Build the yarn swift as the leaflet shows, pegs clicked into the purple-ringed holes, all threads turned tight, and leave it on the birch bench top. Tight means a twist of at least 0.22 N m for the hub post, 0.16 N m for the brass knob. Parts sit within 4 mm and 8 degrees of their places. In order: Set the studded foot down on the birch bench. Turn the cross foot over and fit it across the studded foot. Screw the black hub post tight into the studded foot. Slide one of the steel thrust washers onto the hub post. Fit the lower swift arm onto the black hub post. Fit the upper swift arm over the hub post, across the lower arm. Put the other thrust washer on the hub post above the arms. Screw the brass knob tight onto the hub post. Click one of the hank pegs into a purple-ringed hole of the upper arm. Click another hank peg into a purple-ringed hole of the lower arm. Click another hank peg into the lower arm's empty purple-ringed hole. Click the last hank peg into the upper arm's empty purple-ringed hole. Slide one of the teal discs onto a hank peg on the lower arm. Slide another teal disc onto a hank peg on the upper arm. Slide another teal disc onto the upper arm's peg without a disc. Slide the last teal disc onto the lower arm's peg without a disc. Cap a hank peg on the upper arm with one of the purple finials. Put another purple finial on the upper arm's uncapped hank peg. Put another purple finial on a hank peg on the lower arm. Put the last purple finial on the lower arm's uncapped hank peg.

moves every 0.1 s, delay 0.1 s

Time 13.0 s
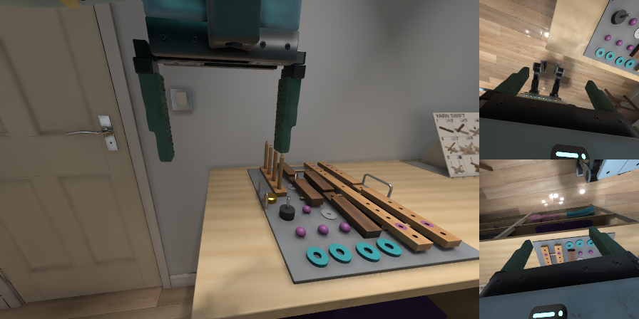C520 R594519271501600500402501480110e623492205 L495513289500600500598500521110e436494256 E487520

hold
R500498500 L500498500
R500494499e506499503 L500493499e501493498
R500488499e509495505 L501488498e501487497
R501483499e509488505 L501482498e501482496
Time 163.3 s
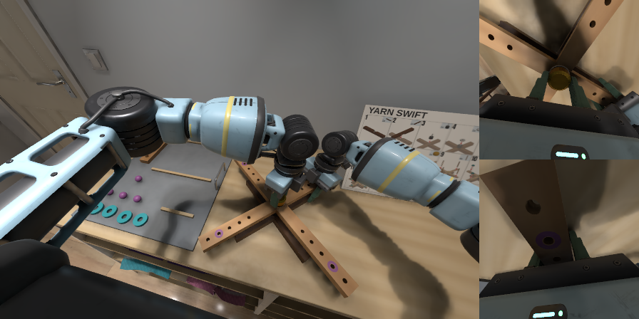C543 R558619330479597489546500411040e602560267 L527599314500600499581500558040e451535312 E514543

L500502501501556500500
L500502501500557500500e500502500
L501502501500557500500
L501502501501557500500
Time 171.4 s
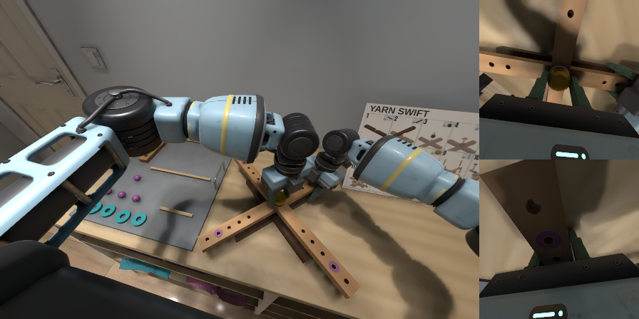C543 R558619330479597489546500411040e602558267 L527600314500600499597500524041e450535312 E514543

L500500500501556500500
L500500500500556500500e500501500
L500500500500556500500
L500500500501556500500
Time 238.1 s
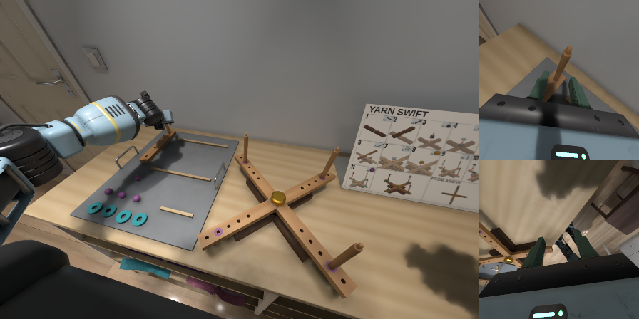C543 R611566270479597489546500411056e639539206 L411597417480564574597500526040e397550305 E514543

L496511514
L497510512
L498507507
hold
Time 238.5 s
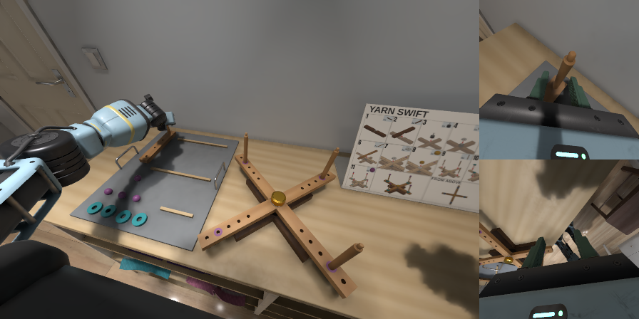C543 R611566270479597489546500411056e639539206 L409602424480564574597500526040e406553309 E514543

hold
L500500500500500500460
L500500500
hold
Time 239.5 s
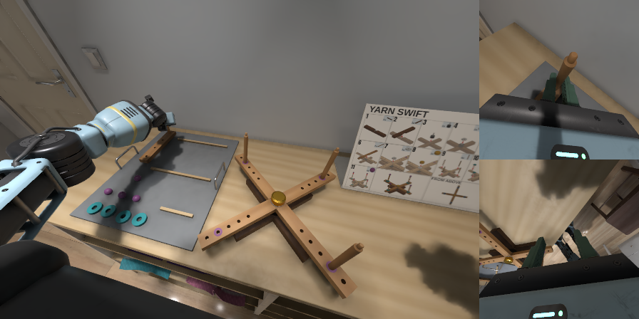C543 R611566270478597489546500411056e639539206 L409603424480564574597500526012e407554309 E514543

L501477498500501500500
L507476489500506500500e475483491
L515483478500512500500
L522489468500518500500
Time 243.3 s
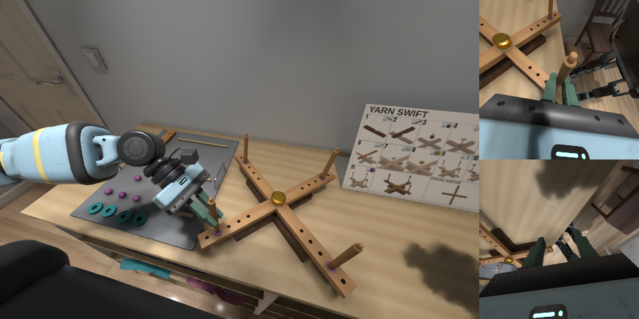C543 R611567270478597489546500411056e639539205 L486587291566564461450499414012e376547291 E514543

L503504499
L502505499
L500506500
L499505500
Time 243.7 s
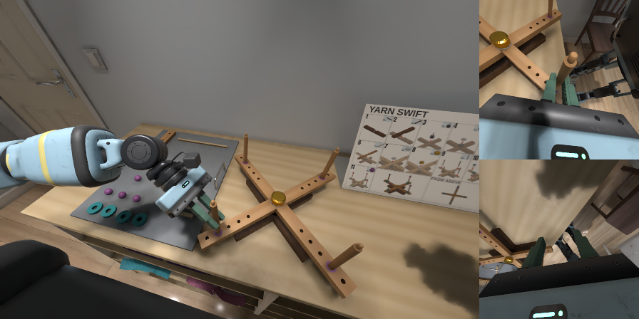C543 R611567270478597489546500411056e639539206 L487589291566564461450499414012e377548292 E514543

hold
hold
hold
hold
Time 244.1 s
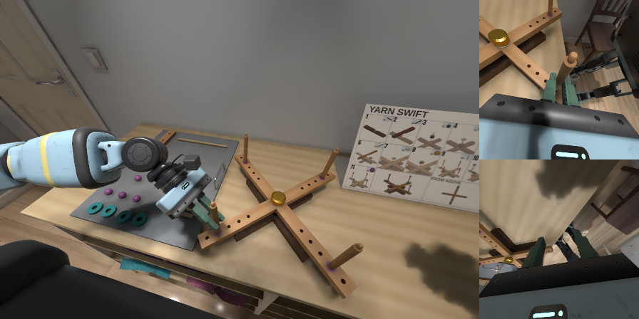C543 R611567270478597489546500411056e639539206 L487589291566564461450499414012e377548292 E514543

L499505500
L499510500
L499512500
L499511499
L498511499
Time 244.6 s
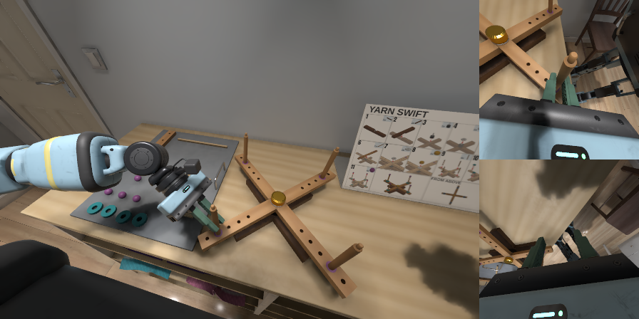C543 R611567270478597489546500411056e639539206 L487592291566564461450499414012e377550291 E514543

L498513499
L499513500499500502500
L499511500
L499504500e502496503
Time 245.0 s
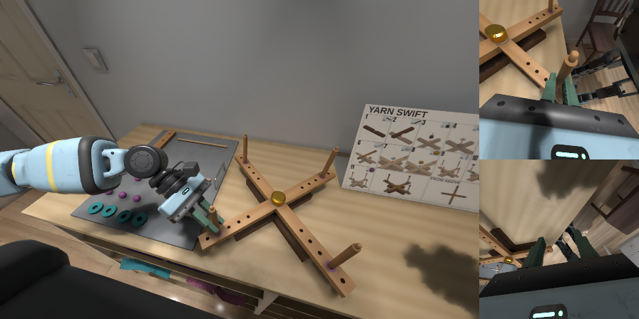C543 R611567270478597489546500411056e639539206 L486594291568563461450501413013e376551291 E514543

L500496500
L501491500
L502488501
L502491501
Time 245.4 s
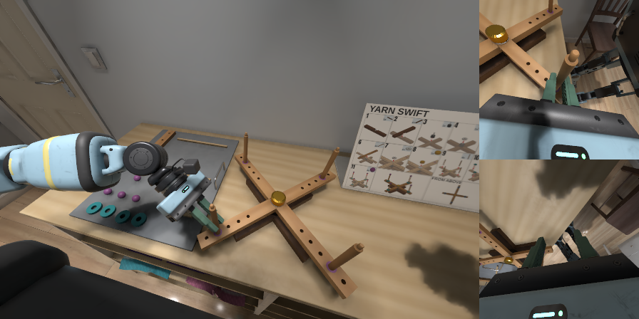C543 R611566269478597489546500411056e639539205 L487591291566564461450498413013e377548292 E514543

hold
hold
hold
hold
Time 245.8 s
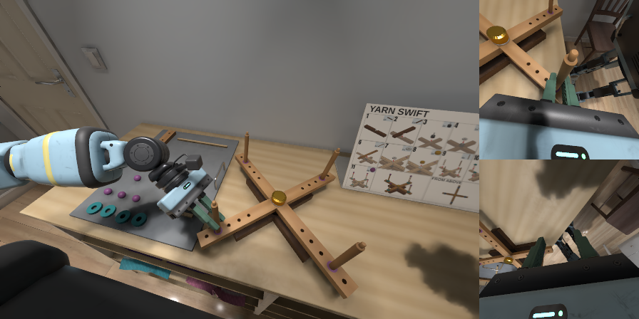C543 R611566269478597489546500411056e639539205 L487590291565565461450498413013e377548292 E514543

L499503499
L499507499501500498527
L499506500
hold
hold
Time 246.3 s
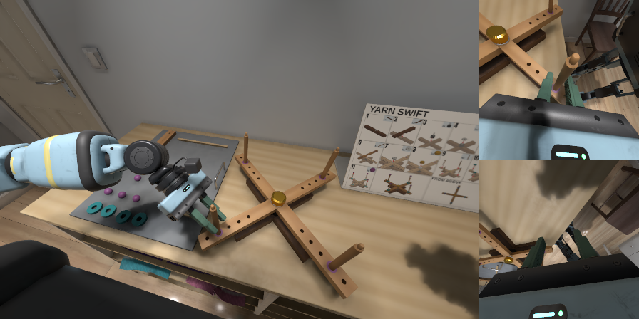C543 R611566269479597489546500411056e639539206 L487592291566564461450499413038e377549291 E514543

hold
hold
L490492505
L478485511501499502513
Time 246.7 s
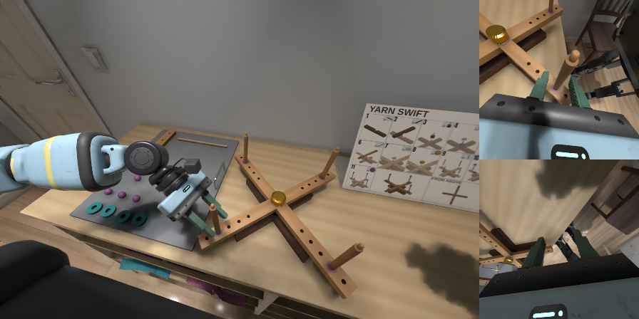C543 R611566269478597489546500411056e639539206 L486592291566564461450499414040e377549291 E514543

L466493514506495513500
L457507514512491525500e485480485
L451515514514489532500e490481489
L448518514514487535500e496485495
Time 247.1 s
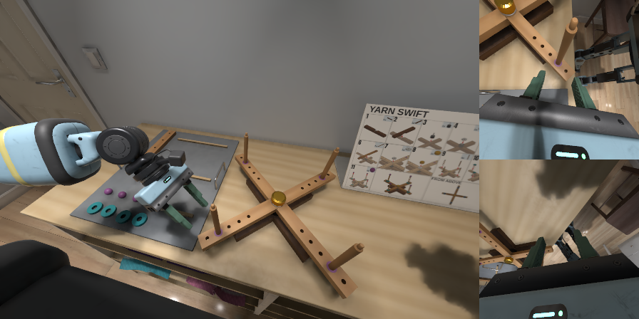C543 R611567270478597489546500411056e639539206 L471591297551582475458499409053e371544286 E514543

L446519513513487537500
L444517513512487538500
L445515513510487538500
L445514511508487539500
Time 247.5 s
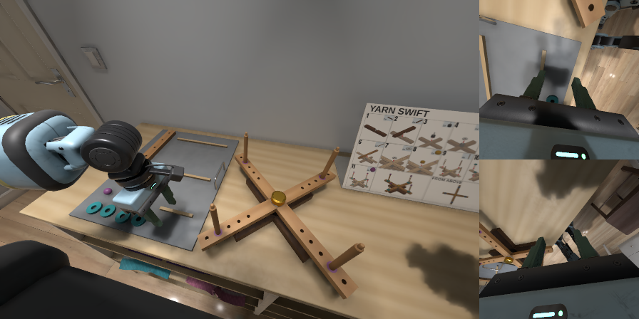C543 R611566269479597489546500411056e639539206 L445599303497600499479498402053e371539286 E514543

L446512510506487539500e519497520
L449510508504488537500e519498519
L460507506503491529500e516497515
L473505503501494520500e512495511
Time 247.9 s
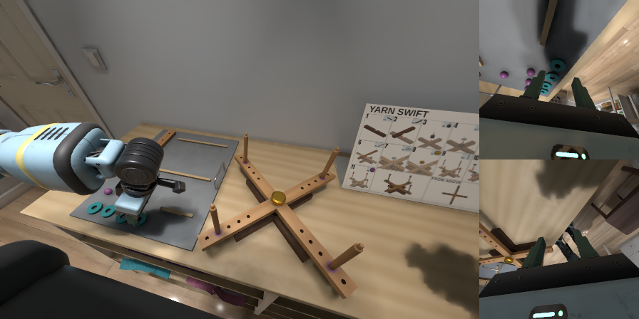C543 R611566270479597489546500411056e639539206 L425603307452588501495499400053e377538291 E514543

L486502502501497511500e509496507
Le504499503
hold
hold
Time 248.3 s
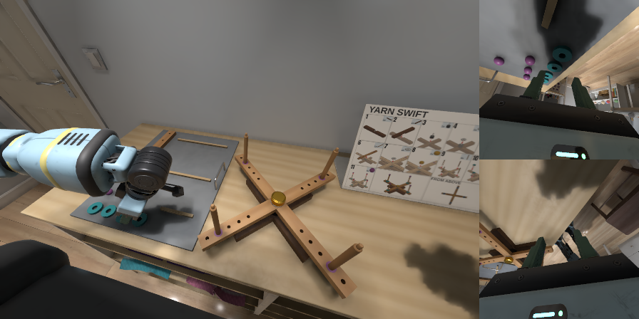C543 R611567270479597489546500411056e639539206 L420604308441581500499500400053e380537294 E514543

hold
L500511500499500500500
L500522500
L499525500
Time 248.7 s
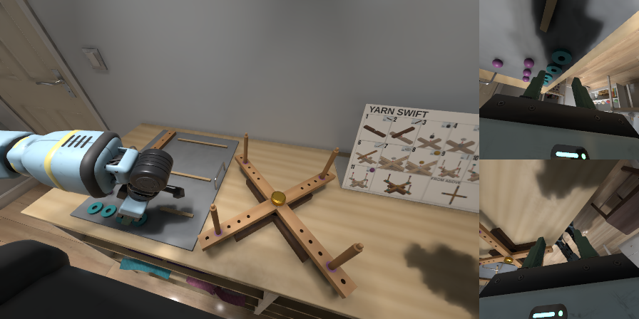C543 R611567270478597489546500411056e639539206 L420609308441581500499499400053e381540295 E514543

L500521501
L500520501
L500517500e506505504
L500511500
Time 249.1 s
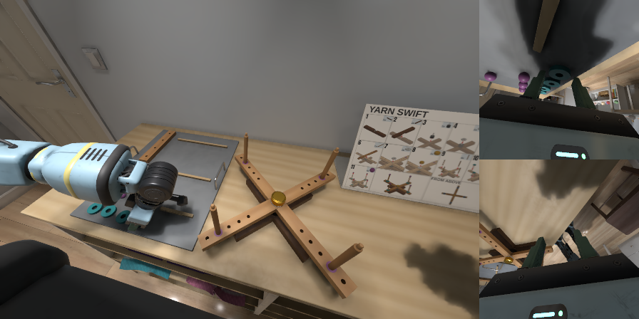C543 R611567270479597489546500411056e639539206 L420617308441581500499499400053e382543296 E514543

hold
L500504500500500499460
L500504500500500499460
L500504500500500499460
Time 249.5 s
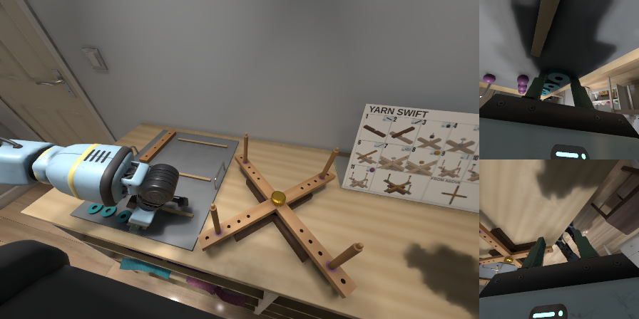C543 R611567270478597489546500411056e639539206 L420617308440580500499499400038e383543297 E514543

L499504500500500500462
hold
hold
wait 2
L506491501500497499500
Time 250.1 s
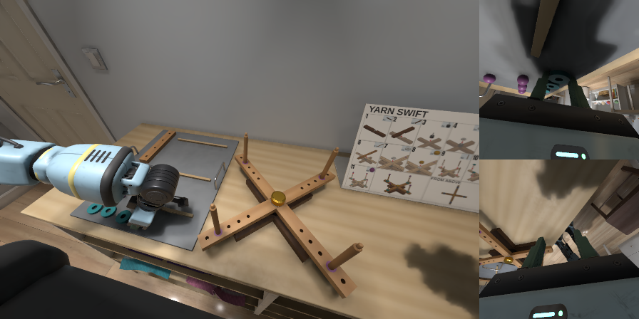C543 R611567270478597489546500411056e639539206 L420617308440580500499499400038e383543297 E514543

L515479501500493499500
L532474503500487500500e529480519
L548477503499481500500e546474527
L557478505500477500500e552477526
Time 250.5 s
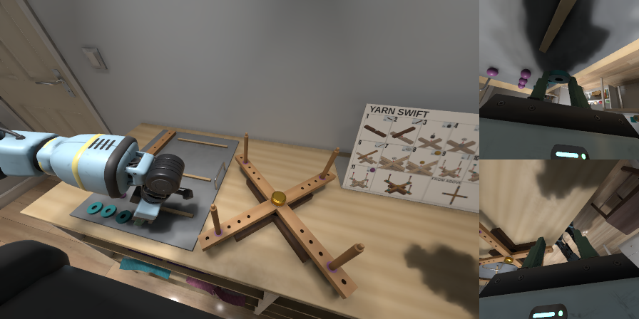C543 R611566269479597489546500411056e639539206 L430609308441580492513499401038e395535304 E514543

L558479505500476500500e548484520
L556481504499477500500e549484516
L557480504500477499500e546482511
L557481503500477500500e543489509
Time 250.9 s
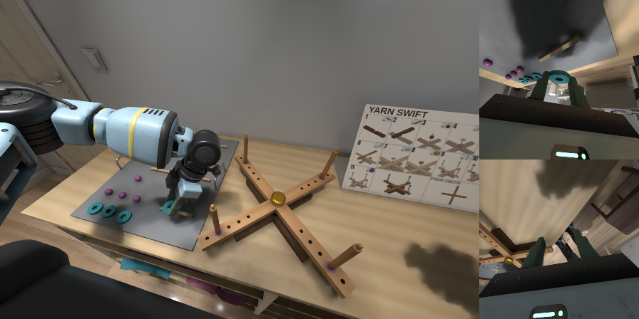C543 R611566269479597489546500411056e639539205 L455600310447580471547499412038e416528311 E514543

L558479503500477499500
L558481498500477500500
L558480494500477500500
L557480489500477500500e533495500
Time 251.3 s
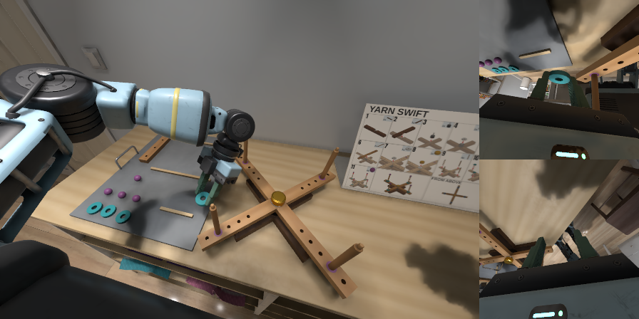C543 R611566269479597489546500411056e639539205 L477592311458580457571500430038e429527313 E514543

L556480484500476499500e530493499
L555479479500476499500
L554480476500476500500
L552481474500477500500
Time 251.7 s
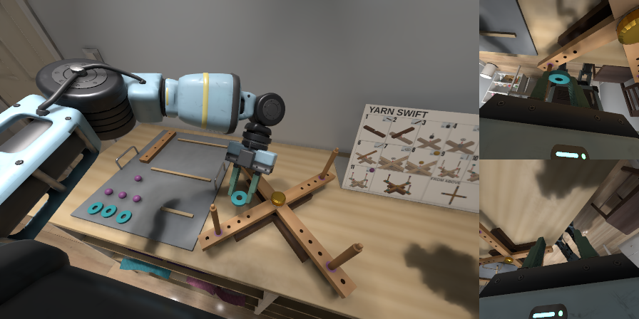C543 R611567270479597489546500411056e639539206 L502584304476580446591500459038e443525312 E514543

L552480473500477499500
L552480473500477499500
L552481474500477500500e521498495
L551481475499478500500e520505496
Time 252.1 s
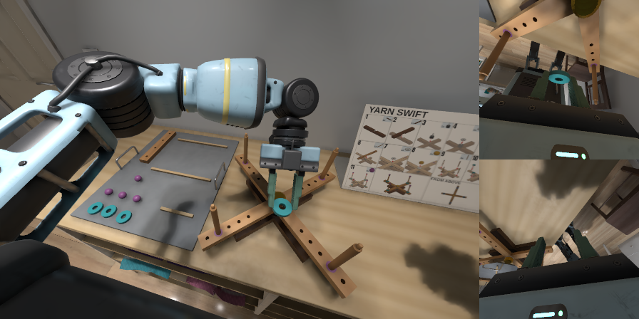C543 R611567270479597489546500411056e639539206 L527574291497580441600500496038e455522309 E514543

L548482477499479499500e518502495
L537486482500484499500e515496494
L524491488500489500500
L511495495
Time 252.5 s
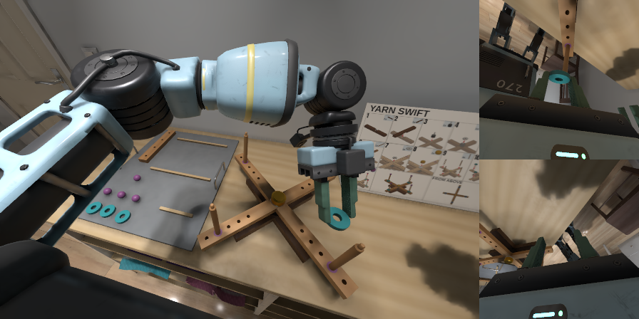C543 R611566269478597489546500411056e639539205 L544567282512580441598500521038e460521307 E514543

L503500499500498500500
hold
hold
hold
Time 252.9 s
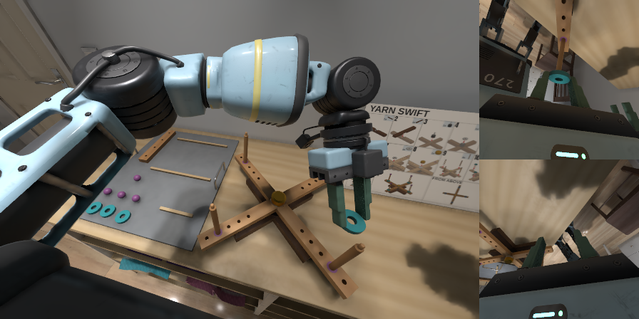C543 R611566269478597489546500411056e639539205 L547566281515580442597500526038e462520306 E514543

L502501490
L505503480
L506505478501500499500
L505506484
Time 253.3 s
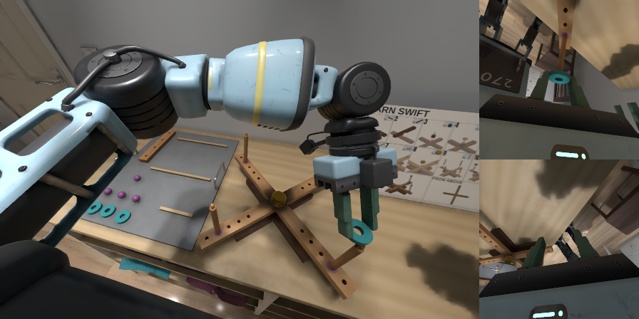C543 R611566269478597489546500411056e639539205 L548567276515580442597500526038e463520306 E514543

L503509491
L501512497
L500512500
L500510500
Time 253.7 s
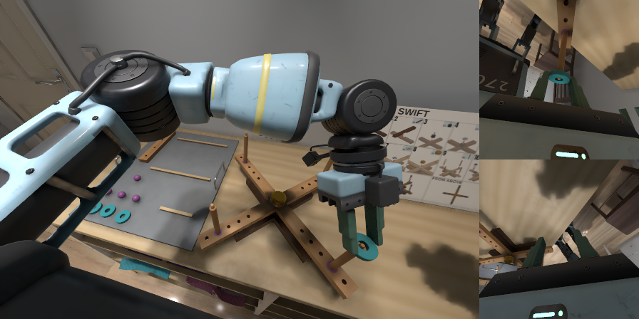C543 R611566269478597489546500411056e639539205 L549571272516580443597499526038e464522306 E514543

L500506500
hold
L500501500
hold
hold
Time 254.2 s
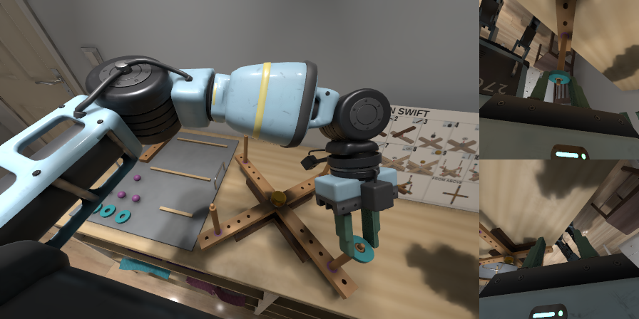C543 R611566269478597489546500411056e639539205 L549573272516580443597499526038e464523306 E514543

hold
L500511500e503502500
L500524500
L500533500
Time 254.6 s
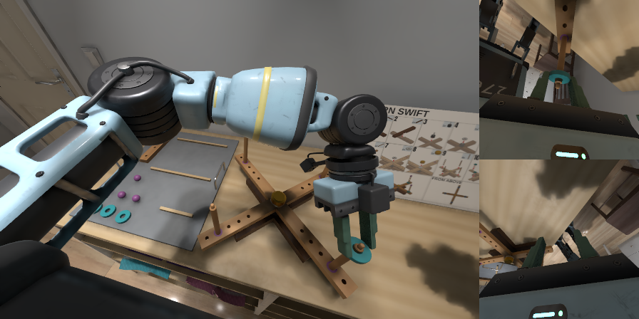C543 R611566269478597489546500411056e639539206 L549578272516580443597499526038e464525307 E514543

L500537501
L500536501
L500533500e503516501
L500525500e504511500
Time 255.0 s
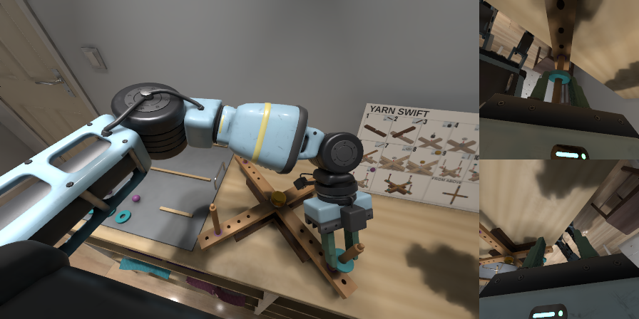C543 R611566269478597489546500411056e639539206 L549594272516580442597499526038e465534308 E514543

L500518500e502508500
L500514500
L500512501
L500508501
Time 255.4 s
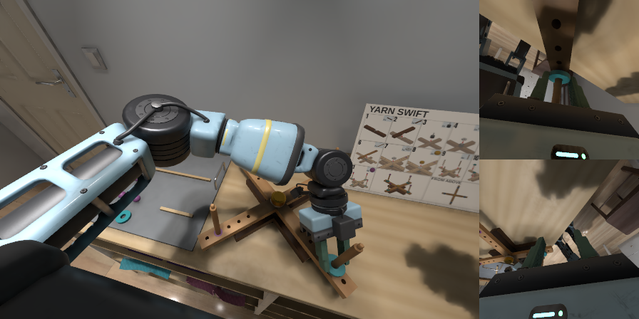C543 R611566269479597489546500411056e639539206 L549600273516580443597499526038e466537308 E514543

hold
hold
L500499500500500500515
hold
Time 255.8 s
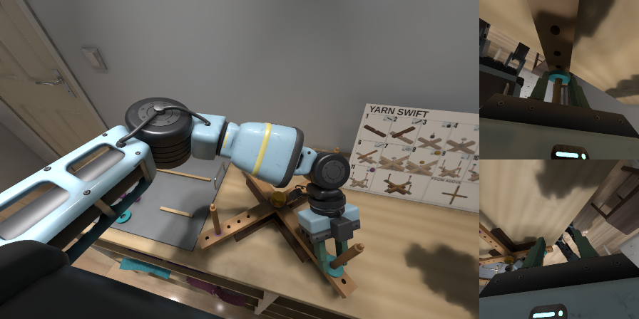C543 R611566269478597489546500411056e639539206 L549601273516580443597499526047e466538308 E514543

hold
L500500500
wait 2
L497489508
L492479517
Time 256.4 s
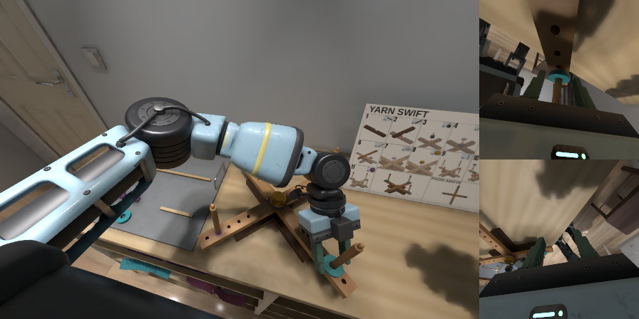C543 R611566269478597489546500411056e639539206 L549600274516580442597500526053e465537308 E514543

L478481524501495500500
L463491526501490501500e453486512
L454496527501487501500e443487511
L451499526501486500500e440488507
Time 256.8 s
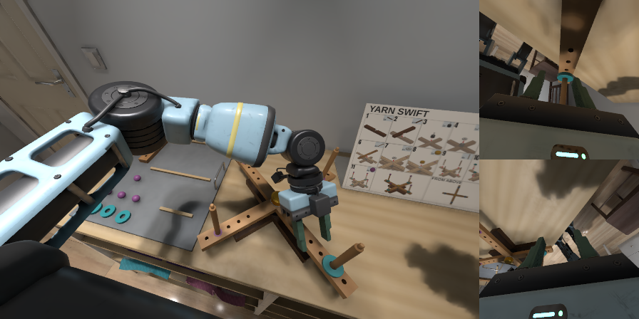C543 R611566269478597489546500411056e639539205 L538594283521581445594500535053e454532311 E514543

L451499527501486500500e439488502
L451501526500486501500
L451500527501486501500
L450502527501486501500
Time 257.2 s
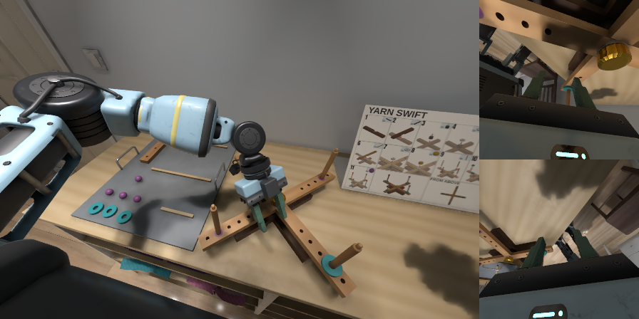C543 R611567270478597489546500411056e639539206 L517595295532582452584499555053e429530313 E514543

L451500526501486501500e447496487
L450500525501486502500e451496483
L449501522501486502500e449498479
L447502519501486501500e449502475
